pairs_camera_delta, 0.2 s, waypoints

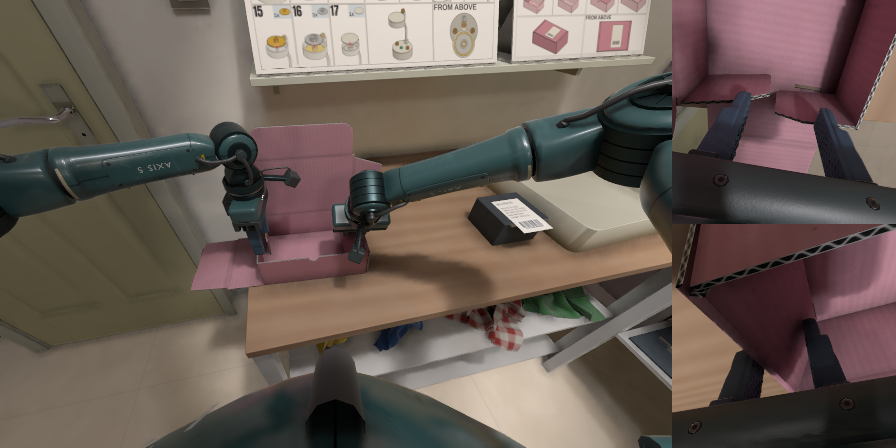R 44 16 593, -4 30 95, -100 5 -6, 32. L -161 30 537, 1 74 67, 8 67 -74, 55. Base. Head 0 43. Camera 468, 0 -73 -68

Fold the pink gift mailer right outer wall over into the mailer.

R: position x=+1 y=+7 z=+20 rotation rx=+5.0 ry=+0.3 rz=-0.4 grip=-32 | L: position x=-2 y=+14 z=+11 rotation rx=-0.9 ry=+0.0 rz=+0.3 grip=+1 | base forward=+0 left=+0 turn_left=+0.0
